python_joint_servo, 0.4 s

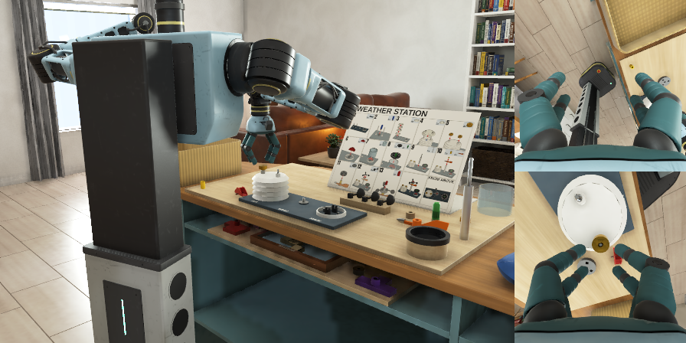R joints 65 19 -73 98 -112 101 117, 432 -21 996, 0 0 -100, -72 69 0, 38, tips 18 -27 131, 19 27 131, -19 27 131, -19 -27 131. L joints 98 84 -73 119 -77 111 -5, 369 356 1187, 0 0 -100, 73 -68 0, 94, tips 19 55 131, 19 -55 131, -19 -55 131, -19 55 131. Torso joints 788. Base. Camera -804 -668 1292, 86 46 -23, 47 -88 -2
right.servo_j([1.140, 0.337, -1.275, 1.710, -1.960, 1.760, 2.035])
right.gripper.move(0.038)
right.move_thumb(0.018, -0.027, 0.131)
right.move_index(0.019, 0.027, 0.131)
right.move_middle(-0.019, 0.027, 0.131)
right.move_ring(-0.019, -0.027, 0.131)
left.servo_j([1.715, 1.458, -1.279, 2.071, -1.339, 1.936, -0.087])
left.gripper.move(0.094)
left.move_thumb(0.019, 0.055, 0.131)
left.move_index(0.019, -0.055, 0.131)
left.move_middle(-0.019, -0.055, 0.131)
left.move_ring(-0.019, 0.055, 0.131)
torso.move(0.788)
base.move(0.000, 0.000, 0.000)

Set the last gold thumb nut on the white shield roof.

right.servo_j([1.188, 0.679, -1.220, 1.929, -1.819, 1.763, 1.683])
left.servo_j([1.715, 1.457, -1.280, 2.073, -1.339, 1.935, -0.085])
left.gripper.move(0.095)
left.move_thumb(0.019, 0.056, 0.131)
left.move_index(0.019, -0.055, 0.130)
